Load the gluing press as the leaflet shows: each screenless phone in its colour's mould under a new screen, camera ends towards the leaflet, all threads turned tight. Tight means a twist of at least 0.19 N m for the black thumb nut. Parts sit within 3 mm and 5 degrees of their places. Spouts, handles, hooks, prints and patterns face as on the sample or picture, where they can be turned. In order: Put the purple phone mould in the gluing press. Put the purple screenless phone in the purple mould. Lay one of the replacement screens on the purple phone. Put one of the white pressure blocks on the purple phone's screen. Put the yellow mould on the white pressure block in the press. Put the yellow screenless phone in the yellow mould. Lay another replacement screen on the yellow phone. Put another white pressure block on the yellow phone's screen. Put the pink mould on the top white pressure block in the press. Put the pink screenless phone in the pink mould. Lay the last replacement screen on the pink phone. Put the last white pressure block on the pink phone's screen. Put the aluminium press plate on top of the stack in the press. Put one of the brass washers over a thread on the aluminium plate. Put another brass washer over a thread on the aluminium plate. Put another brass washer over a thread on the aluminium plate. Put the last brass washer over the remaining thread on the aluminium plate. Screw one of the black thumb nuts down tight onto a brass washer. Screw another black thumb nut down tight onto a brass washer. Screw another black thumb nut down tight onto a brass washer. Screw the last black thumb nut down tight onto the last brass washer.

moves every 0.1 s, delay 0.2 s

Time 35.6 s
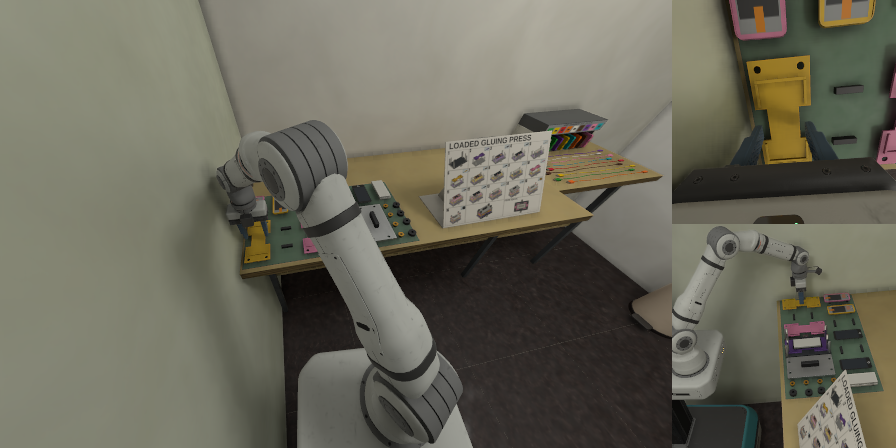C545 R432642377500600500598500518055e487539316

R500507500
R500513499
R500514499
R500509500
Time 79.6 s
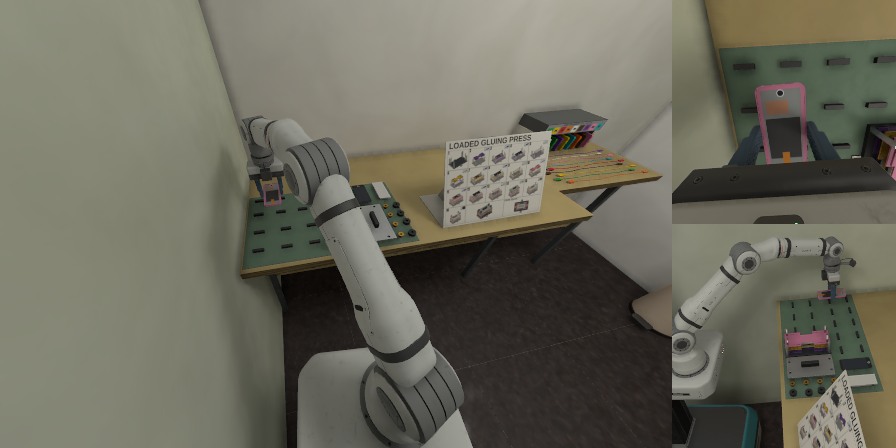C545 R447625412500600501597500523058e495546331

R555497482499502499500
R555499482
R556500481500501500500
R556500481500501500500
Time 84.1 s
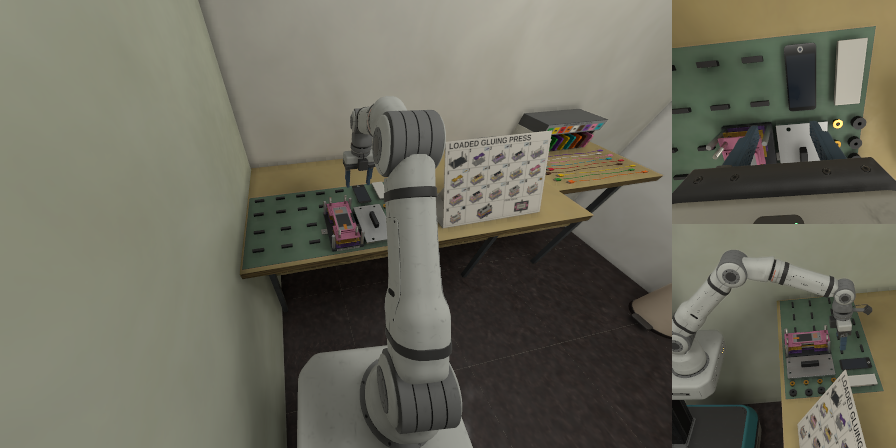C545 R524628432500600499598500518067e527545340

R510536523
R505532512
R502524505
R500512501
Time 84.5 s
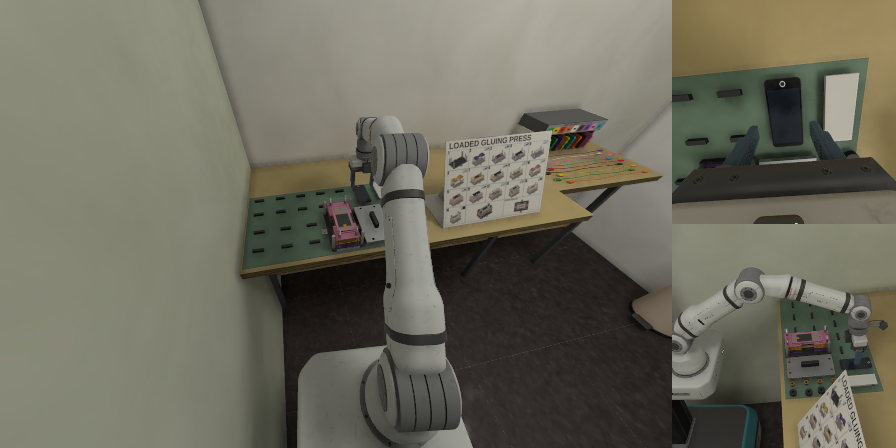C545 R527640440500600499598500518067e529557350

hold
hold
hold
hold
R500505499
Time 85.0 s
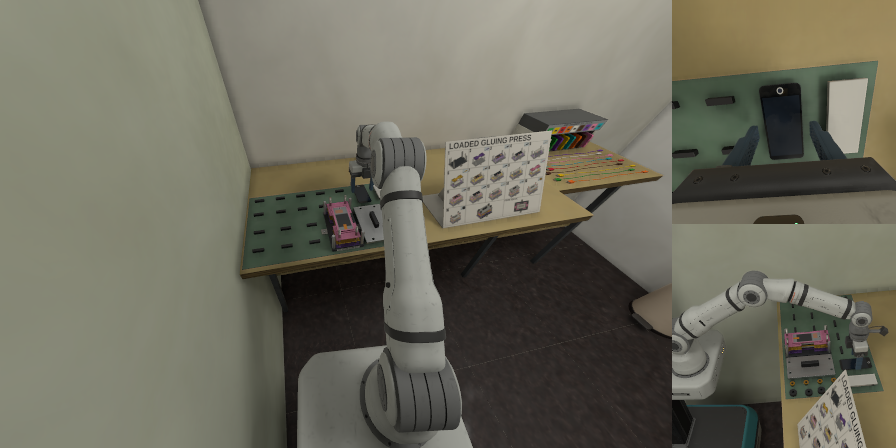C545 R527644440500600500598500518067e529559351

R500509499
R500511499
R500508500
R500504500
hold
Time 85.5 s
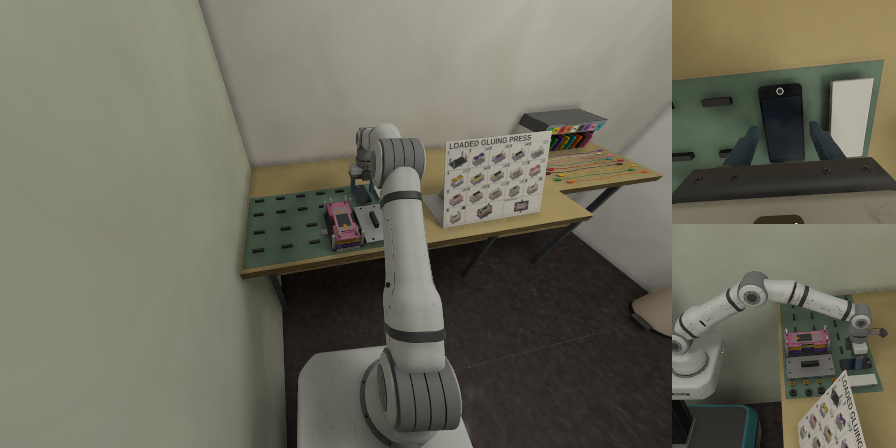C545 R527647440500600500598500518067e529559352

hold
hold
R500500500500499500482
hold
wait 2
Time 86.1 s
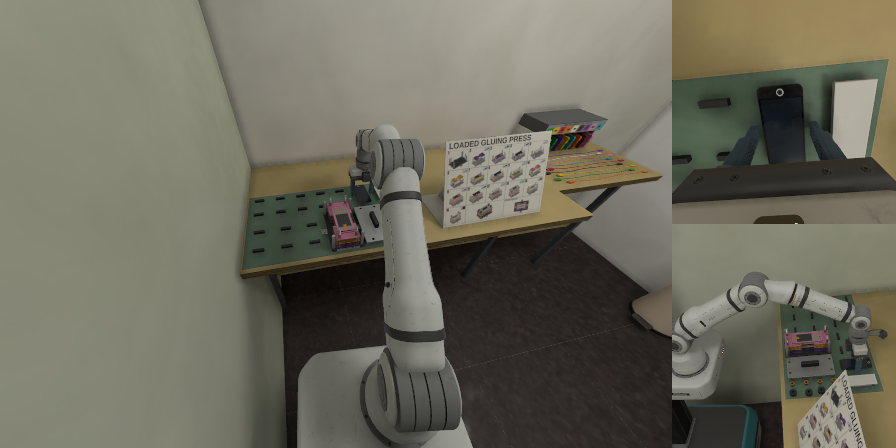C545 R527648440500600500598500519061e529560352

hold
hold
R500495499500500500494
R500487499
R498475496
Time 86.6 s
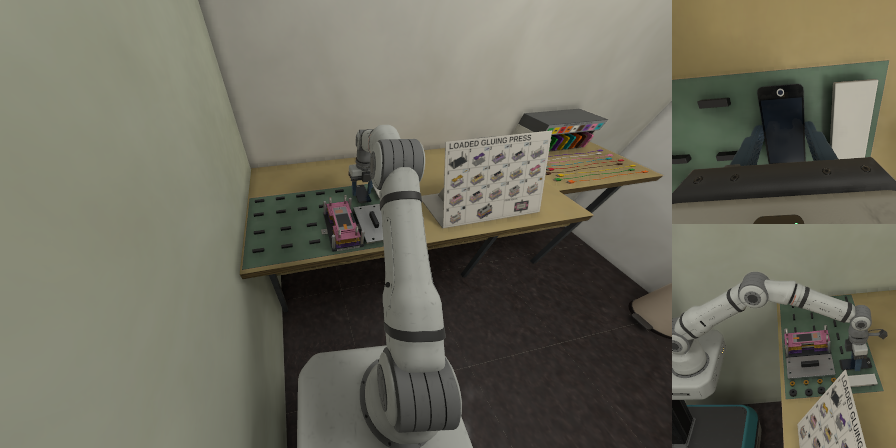C545 R527647440500600500598500519055e529559352

R496463491
R492458482
R489459472
R484468462
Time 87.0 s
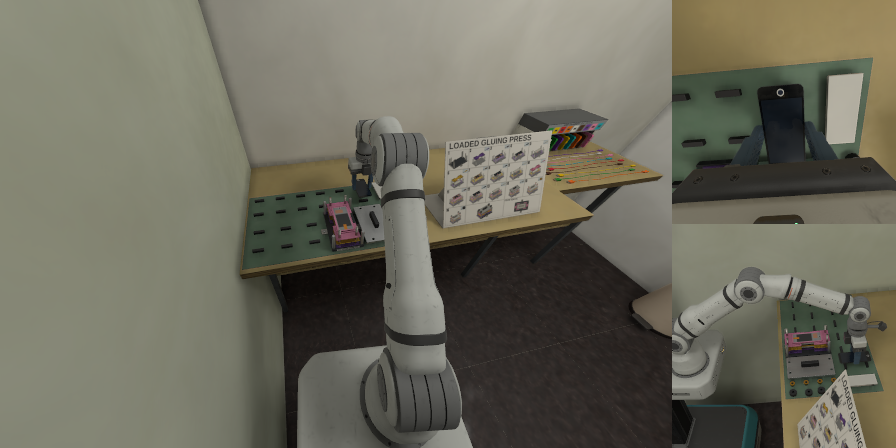C545 R526634437500600500598500519054e528552346

R481477455
R479487451
R479494450
R479498450
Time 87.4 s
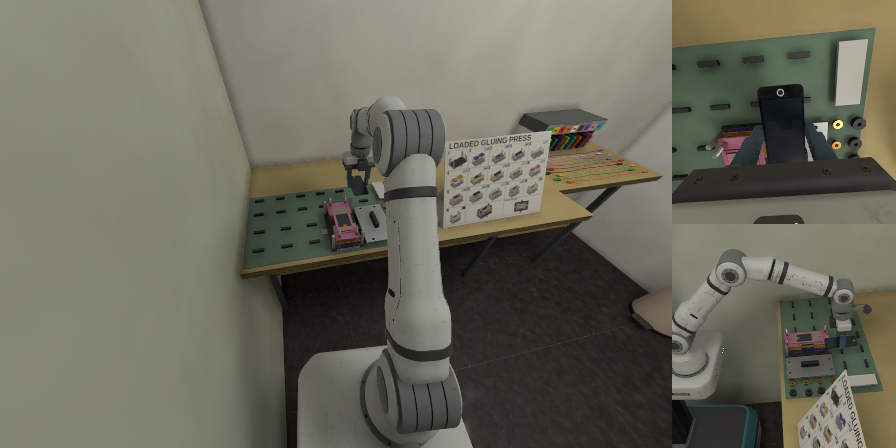C545 R518625420500600500598500519054e526537331

R479500450
R480500454
R483500460
R487504471
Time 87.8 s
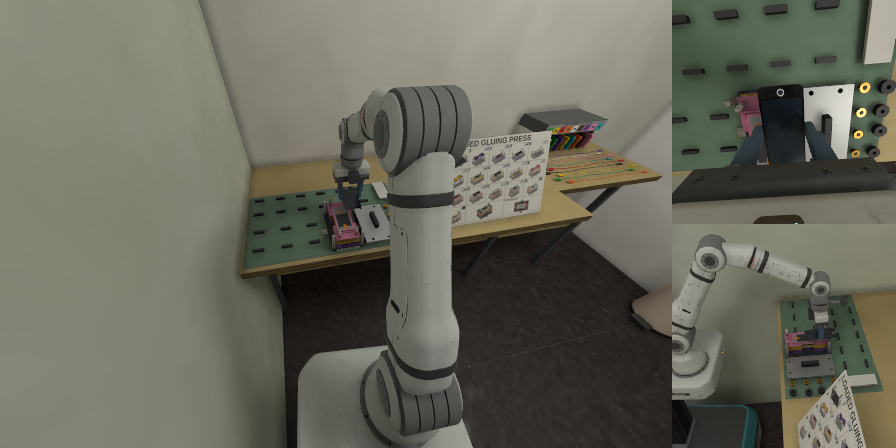C545 R510624400500600500598500519054e523527316

R492511481
R496517490
R498520496
R499516499
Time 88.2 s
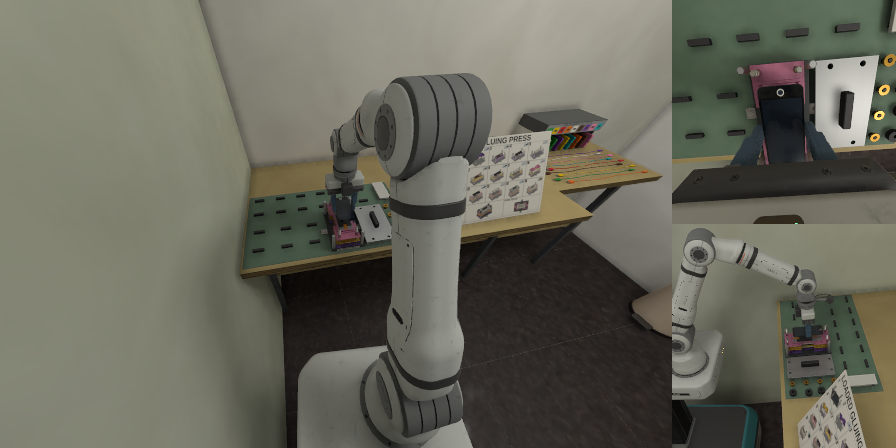C545 R506628391500600500598500519054e522524311

R500508500
hold
hold
R500500500
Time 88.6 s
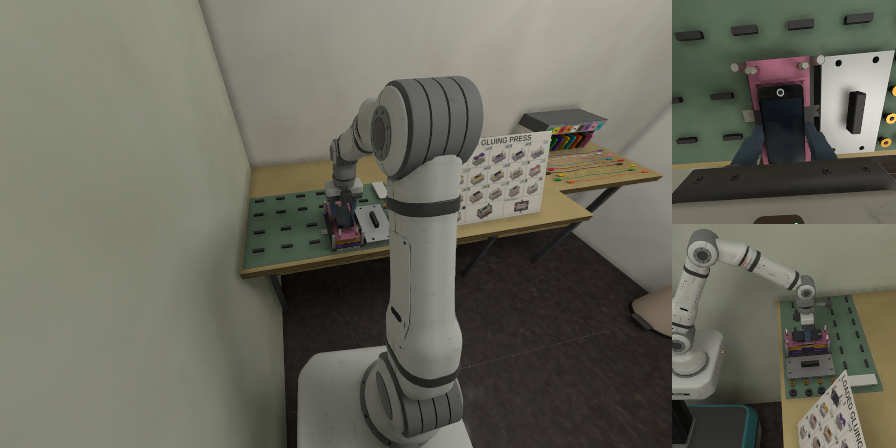C545 R506632391500600500598500519054e522525313

hold
R500502500
R499505500
R499506501
R500505500
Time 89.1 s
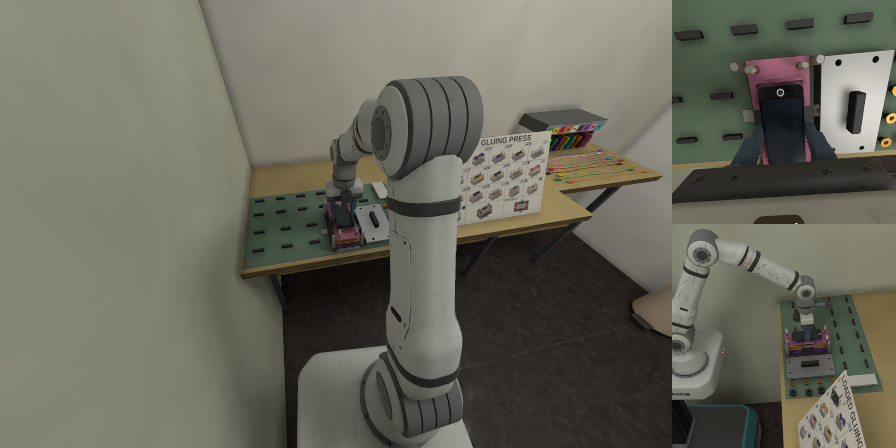C545 R506633391500600500598500519054e522526313

R500503500
hold
hold
hold
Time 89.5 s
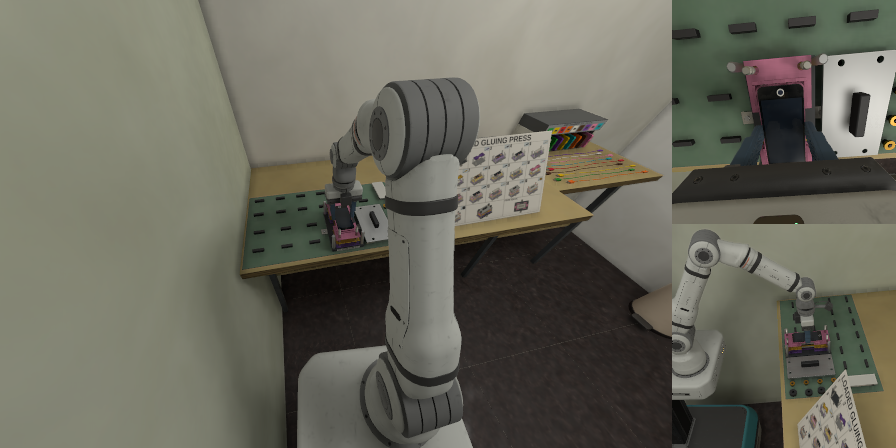C545 R505635391500600500598500519054e522526314

R500500500500500500510
R500500500500500500509
hold
hold
hold
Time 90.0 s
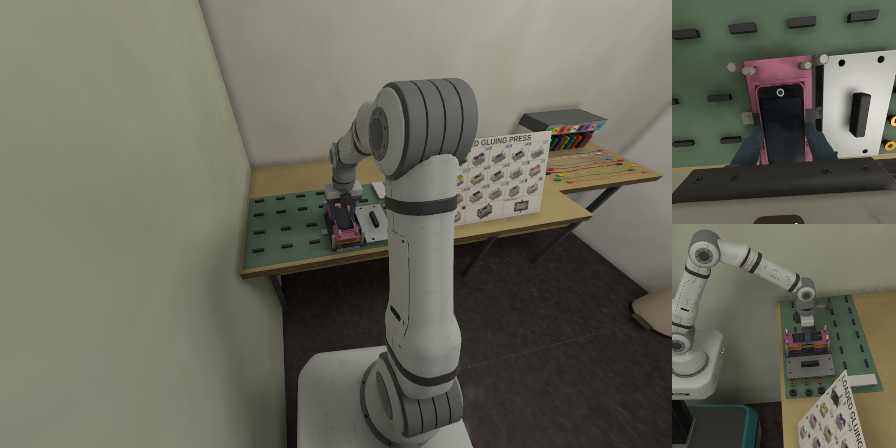C545 R505635391500600500598500519064e522526314

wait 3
R502491501
R504483505
R512477515
R520478525500500500494
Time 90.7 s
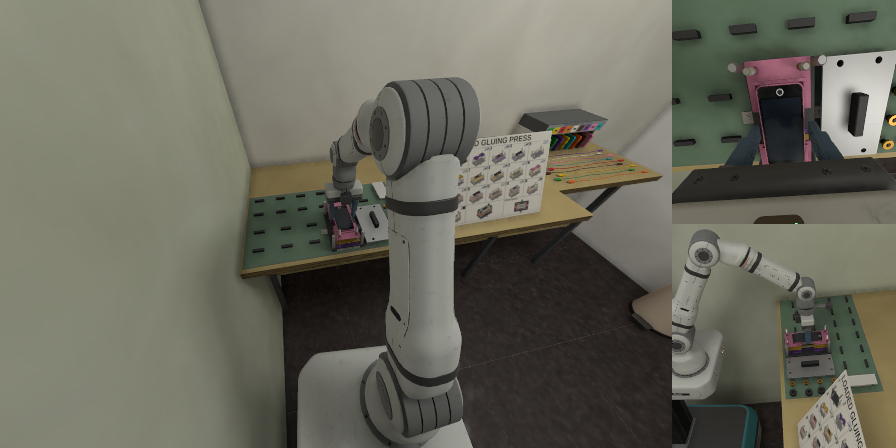C545 R506632392500600500598500519063e522525313

R528483535
R531490540
R532496542
R533499543
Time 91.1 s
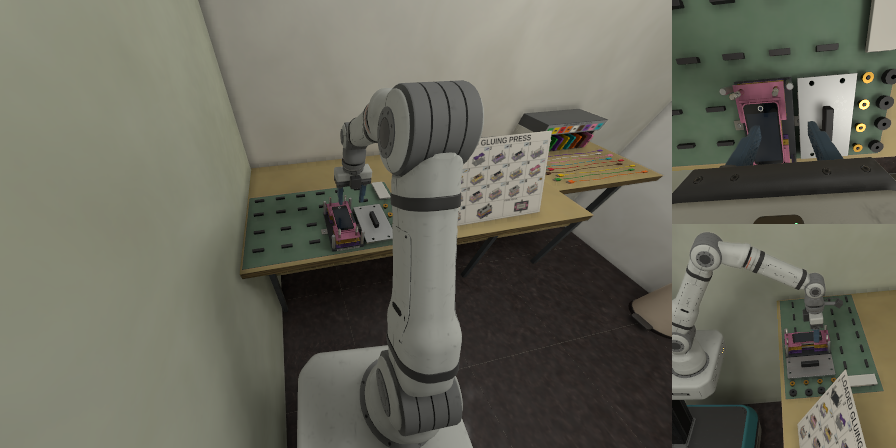C545 R516625405500600500598500519057e526529320

R533500542
R533502543
R533504542
R533507542
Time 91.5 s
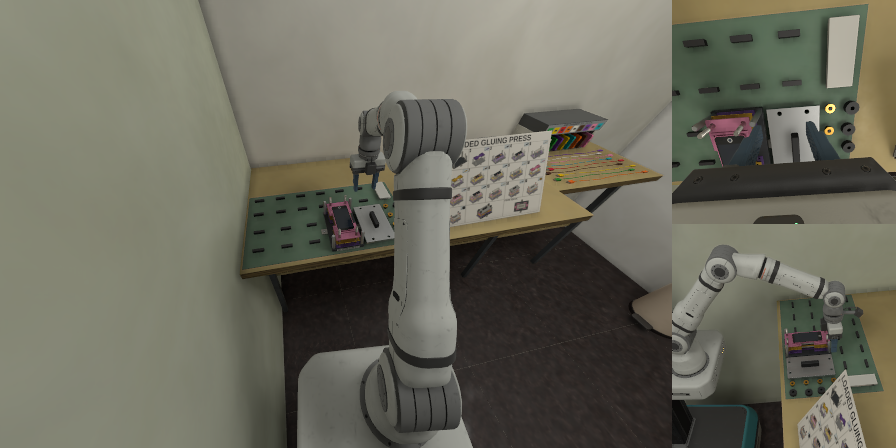C545 R529625422500600499598500519057e530538333

R532512541
R530519539
R525528532
R519533524
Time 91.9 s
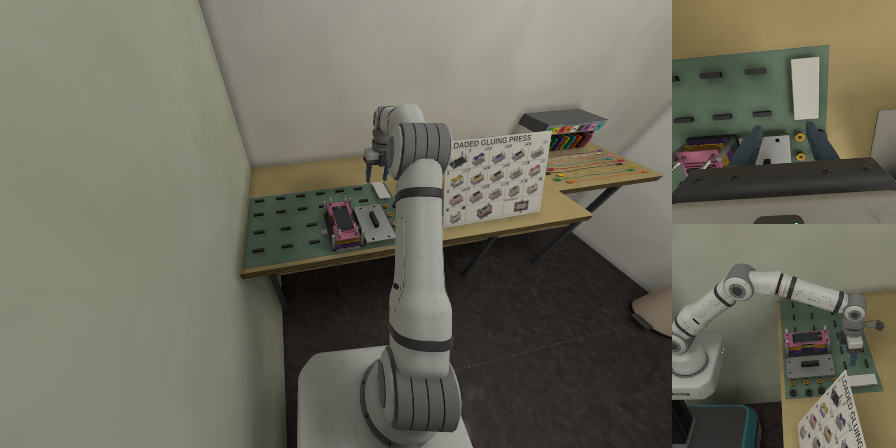C545 R543629438500600499598500519057e536553347

R511530515
R505523507
R501512501
R500504499
